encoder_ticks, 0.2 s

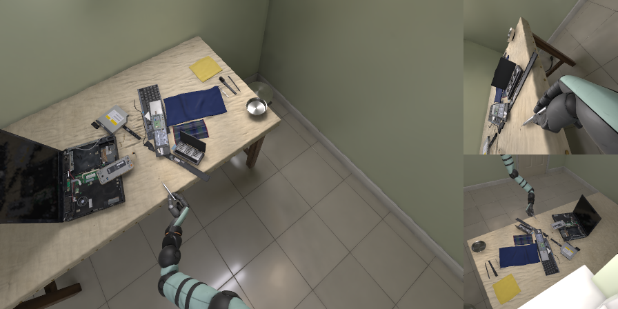R joints -44 15 45 67 -14 147, 507 95 771, 100 0 -7, -4 -82 -57, 0, tips 15 38 124, 21 53 125, 5 51 124, -12 43 55, -28 40 51. Torso joints 396. Base. Camera 246 -34 1577, 30 -22 -93, -59 -81 0
1544,2217,2565,2809,1889,3718,0,15,38,124,21,53,125,5,51,124,-12,43,55,-28,40,51,396,0,0,2048

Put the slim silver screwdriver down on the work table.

1546,2225,2542,2804,1895,3732,0,16,50,120,20,43,122,5,47,122,-12,42,56,-27,40,51,396,0,0,2048
